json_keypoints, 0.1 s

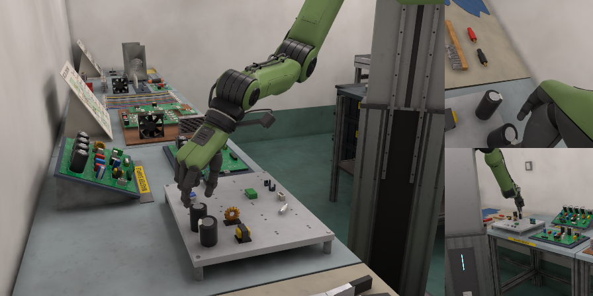R 589 -356 72, -4 -15 -99, 96 -29 0, 26, tips 15 18 124, 15 75 125, 6 43 74, -10 40 66. Base. Camera 1205 -19 414, -86 -40 -33, -41 91 -2
{"arm": {"points": [594.3, -338.2, 190.7, 567.0, -349.8, 72.1, 611.3, -363.1, 72.2], "thumb": [15.1, 18.1, 124.4], "index": [15.0, 75.4, 125.4], "middle": [6.3, 43.2, 73.9], "ring": [-9.9, 40.4, 65.6]}, "base": [0.0, 0.0, 0.000]}

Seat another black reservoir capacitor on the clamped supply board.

{"arm": {"points": [593.6, -339.5, 177.3, 565.4, -351.0, 58.8, 611.7, -364.5, 58.9], "thumb": [14.8, 16.3, 124.3], "index": [14.6, 77.0, 125.4], "middle": [6.2, 43.3, 74.8], "ring": [-9.9, 40.0, 66.0]}}
